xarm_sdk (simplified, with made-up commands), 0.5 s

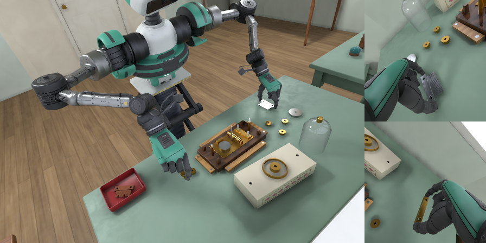R 577 -270 149, -1 0 -100, 100 -1 -1, 46, tips 15 5 124, 15 87 126, 6 46 63, -10 43 56, -22 42 51. L 446 297 14, 0 0 -100, -100 2 0, 48, tips 15 -3 124, 15 -88 125, 6 -43 74, -10 -40 66, -21 -39 59. Base. Camera 966 -426 674, -68 35 -64, 56 81 -16
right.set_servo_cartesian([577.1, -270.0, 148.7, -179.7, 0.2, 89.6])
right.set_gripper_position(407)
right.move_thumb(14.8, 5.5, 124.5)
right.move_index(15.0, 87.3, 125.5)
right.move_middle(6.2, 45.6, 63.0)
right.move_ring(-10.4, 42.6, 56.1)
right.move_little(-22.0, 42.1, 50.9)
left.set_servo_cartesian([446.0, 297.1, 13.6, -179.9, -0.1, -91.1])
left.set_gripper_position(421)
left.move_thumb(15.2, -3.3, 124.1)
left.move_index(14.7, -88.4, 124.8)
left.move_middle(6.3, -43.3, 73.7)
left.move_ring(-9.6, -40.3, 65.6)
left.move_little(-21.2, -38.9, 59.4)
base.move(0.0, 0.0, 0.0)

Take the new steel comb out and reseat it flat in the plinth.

right.set_servo_cartesian([577.3, -269.8, 148.9, -179.7, 0.2, 89.6])
right.set_gripper_position(275)
right.move_thumb(15.2, 19.4, 124.4)
right.move_index(16.2, 74.2, 124.8)
right.move_middle(6.2, 44.8, 63.7)
right.move_ring(-10.6, 42.8, 56.0)
right.move_little(-21.5, 41.7, 51.0)
left.set_servo_cartesian([447.0, 292.8, 26.3, -180.0, 0.1, -90.9])
left.set_gripper_position(271)
left.move_thumb(15.8, -20.1, 124.0)
left.move_index(16.5, -70.8, 124.7)
left.move_middle(6.3, -43.3, 71.2)
left.move_ring(-9.6, -40.3, 63.1)
left.move_little(-20.7, -39.4, 56.9)
base.move(0.0, -0.1, 0.0)
